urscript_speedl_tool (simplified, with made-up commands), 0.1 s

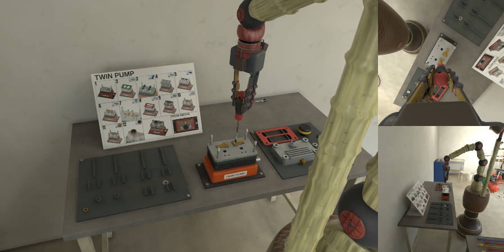R 170 495 817, -1 100 0, -75 0 67, 31. Base. Camera 1582, 0 59 81, 100 0 0

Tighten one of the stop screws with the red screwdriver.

speedl(in_tool([0.000, 0.000, 0.000, 0.00, 0.00, 0.00]), a=5)
rq_move(212)
set_base([0.000, 0.000, 0.00])
